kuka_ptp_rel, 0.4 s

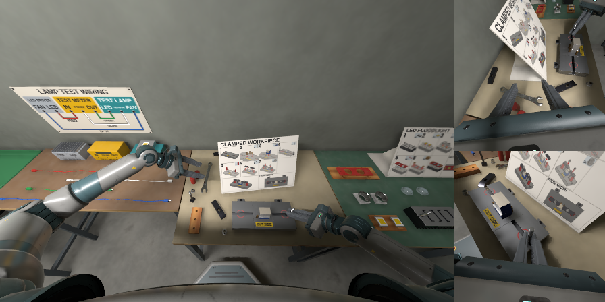R joints -24 59 -17 122 -130 33 -13, 396 -306 53, 48 47 -74, 70 -72 0, 9. L joints 35 48 -53 109 -103 53 -30, 566 131 166, 22 -67 -71, -95 -31 0, 65. Torso joints 930. Base. Head 0 48. Camera 133 -1 794, 67 0 -74, 0 -100 0

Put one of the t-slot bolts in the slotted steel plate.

R: PTP_REL {A1 1.85, A2 -5.20, A3 -0.78, A4 2.46, A5 -5.24, A6 5.79, A7 2.22}
R: GRIP(0.5)
